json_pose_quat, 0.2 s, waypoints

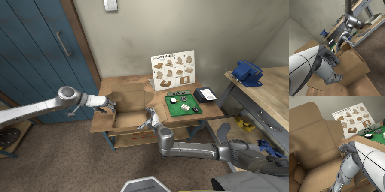R 519 -64 63, 47 67 -57, 83 -55 3, 104, tips 7 -23 126, 25 126 127, 6 126 127, -11 126 123. L 556 136 136, 14 -26 -96, 3 97 -26, 33, tips 15 -26 134, 26 -76 135, 7 -75 135, -11 -44 71. Base. Head -9 46. Camera 133 -13 672, 69 -11 -72, -16 -99 0
{"right": {"position": [0.519, -0.064, 0.063], "rotation": [0.206, -0.778, -0.425, -0.414], "gripper": 0.104, "thumb": [0.007, -0.023, 0.126], "index": [0.025, 0.126, 0.127], "middle": [0.006, 0.126, 0.127], "ring": [-0.011, 0.126, 0.123]}, "left": {"position": [0.556, 0.136, 0.136], "rotation": [0.072, 0.004, 0.989, -0.131], "gripper": 0.033, "thumb": [0.015, -0.026, 0.134], "index": [0.026, -0.076, 0.135], "middle": [0.007, -0.075, 0.135], "ring": [-0.011, -0.044, 0.071]}, "base": [0.000, 0.000, 0.000], "head": [-0.165, 0.799]}

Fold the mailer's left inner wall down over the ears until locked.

{"right": {"position": [0.518, -0.063, 0.062], "rotation": [0.208, -0.780, -0.423, -0.411], "gripper": 0.103, "thumb": [0.008, -0.023, 0.126], "index": [0.022, 0.123, 0.127], "ring": [-0.011, 0.127, 0.123]}, "left": {"position": [0.546, 0.117, 0.092], "rotation": [0.072, 0.016, 0.961, -0.267], "gripper": 0.030, "thumb": [0.015, -0.028, 0.134], "index": [0.025, -0.074, 0.136], "middle": [0.007, -0.076, 0.135]}}
